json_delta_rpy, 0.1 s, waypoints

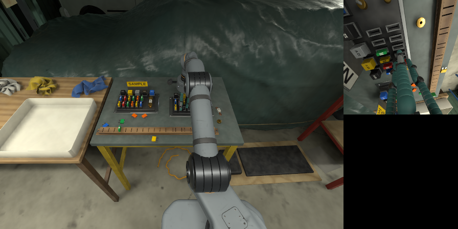R 705 102 59, 0 6 -100, -86 -50 -3, 34. Base. Head 0 49. Camera 16 168 763, 66 0 -75, 0 -100 0

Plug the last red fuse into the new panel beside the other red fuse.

{"arm": {"position": {"x": 0.0, "y": 1.0, "z": -13.2}, "rotation": {"roll": -0.5, "pitch": 0.3, "yaw": -0.2}, "grip": 0.20}, "base": {"forward": 0.0, "left": 0.1, "turn_left": 0.0}}
